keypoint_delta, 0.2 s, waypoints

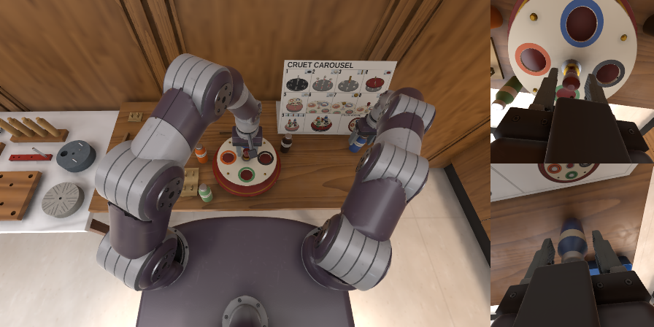R 466 776 514, 0 100 0, 100 0 0, 62. L 5 704 419, 0 100 -1, 100 0 -1, 45. Base. Head 0 62. Camera 840, 0 88 47, 100 0 0

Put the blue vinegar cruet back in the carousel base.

R500500499526500502474501502 L500500500500500500500500500 B500500500
